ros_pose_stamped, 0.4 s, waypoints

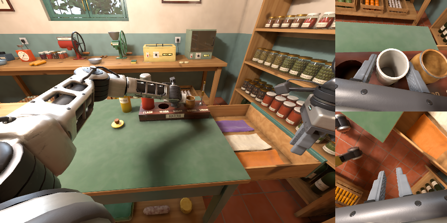R 481 -97 981, 0 -2 -100, 100 -2 0, 22. L 658 375 875, 72 33 -62, 41 -91 0, 58. Base. Head 35 34. Camera 112 51 1235, 67 48 -57, 58 -81 0
right_pose: {position: {x: 0.4809, y: -0.0973, z: 0.9811}, orientation: {x: 0.713, y: 0.701, z: -0.008, w: 0.007}}
right_gripper: {position: 0.0219}
left_pose: {position: {x: 0.6582, y: 0.3749, z: 0.8747}, orientation: {x: -0.879, y: -0.190, z: -0.428, w: 0.094}}
left_gripper: {position: 0.0578}
base: {forward: 0.0000, left: 0.0000, turn_left: 0.000}
head: {pan: 0.619, tilt: 0.601}

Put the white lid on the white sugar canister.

right_pose: {position: {x: 0.4809, y: -0.0973, z: 0.9811}, orientation: {x: 0.713, y: 0.701, z: -0.009, w: 0.007}}
left_pose: {position: {x: 0.6569, y: 0.3747, z: 0.8768}, orientation: {x: -0.878, y: -0.190, z: -0.428, w: 0.095}}
left_gripper: {position: 0.0630}
